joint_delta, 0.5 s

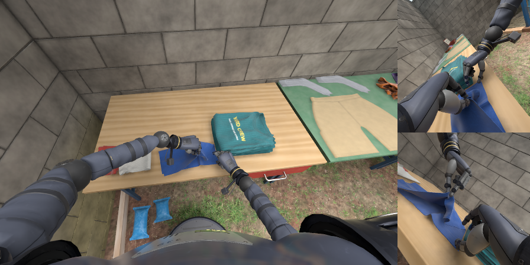R joints -9 11 -14 72 -36 23 40, 478 -131 832, 59 30 -74, 66 34 67, 23, tips 15 19 123, 15 71 125, 6 44 74, -10 40 66, -22 39 59. L joints 46 23 -82 70 108 -30 -70, 485 -31 891, 3 -27 -96, -12 95 -27, 0, tips 14 -38 125, 17 -52 126, 7 -45 63, -10 -43 56, -22 -42 51. Torso joints 896. Base. Head -5 55. Camera 122 -6 1596, 57 -5 -82, -9 -100 0

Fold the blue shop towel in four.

R489545480530506506534501t500500501i500500500m500500500r500500500l500500500 L381485641456612446270500t505466483i507534480m500501501r500500500l501501500 B500500500 E501500
